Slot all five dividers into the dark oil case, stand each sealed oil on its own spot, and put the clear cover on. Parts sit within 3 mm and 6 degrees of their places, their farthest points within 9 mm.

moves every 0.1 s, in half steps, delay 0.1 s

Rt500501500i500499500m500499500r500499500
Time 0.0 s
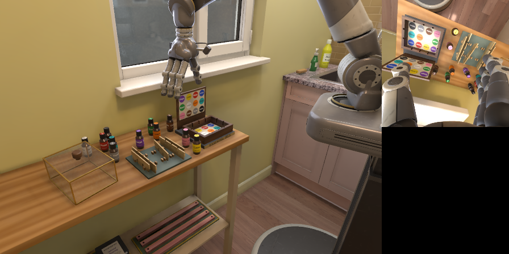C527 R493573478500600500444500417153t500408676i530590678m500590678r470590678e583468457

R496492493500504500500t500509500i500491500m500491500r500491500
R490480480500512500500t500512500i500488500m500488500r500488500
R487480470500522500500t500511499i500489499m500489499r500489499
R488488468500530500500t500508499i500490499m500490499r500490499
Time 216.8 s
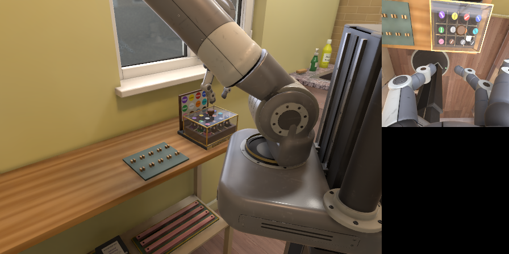C527 R524580470504600503575495566040t500467676i530622659m500531678r470624657e477484383

hold
hold
hold
hold
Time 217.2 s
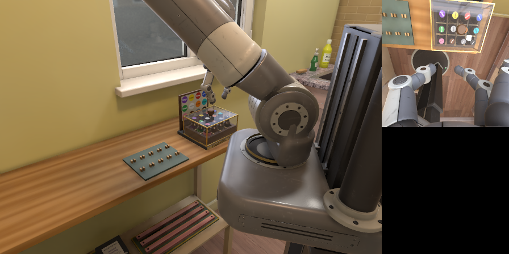C527 R524580470505600503575495566040t500467676i530622659m500531678r470624657e477484383

hold
hold
hold
hold
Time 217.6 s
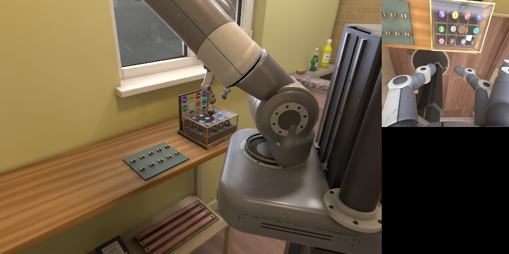C527 R524580470505600503575495566040t500467676i530622659m500531678r470624657e477484383

hold
hold
hold
hold
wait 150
done
